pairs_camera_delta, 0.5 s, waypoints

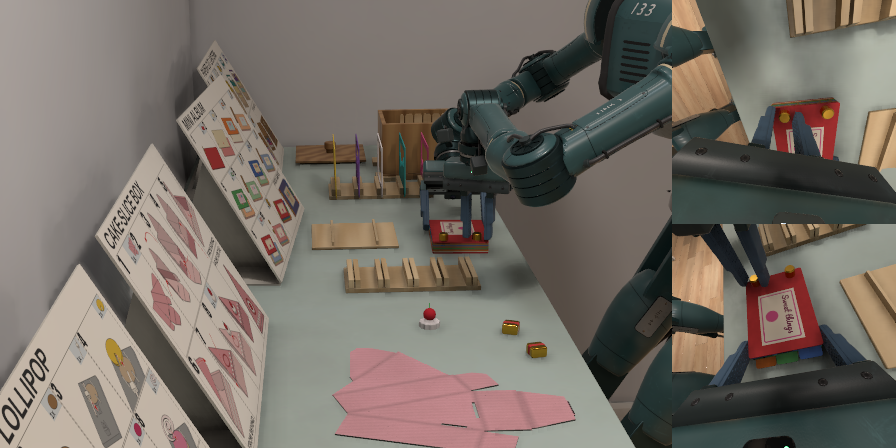R 213 -3 1999, -2 85 -52, -100 0 4, 94. L 239 12 1888, 1 96 28, -94 -8 34, 25. Base. Camera 597, -2 -96 -29

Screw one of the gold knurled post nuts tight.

R: position x=+0 y=+0 z=+0 grip=-6 | L: rotation rx=+0.0 ry=+0.0 rz=+0.0 grip=-16 | base forward=+0 left=+0 turn_left=+0.0
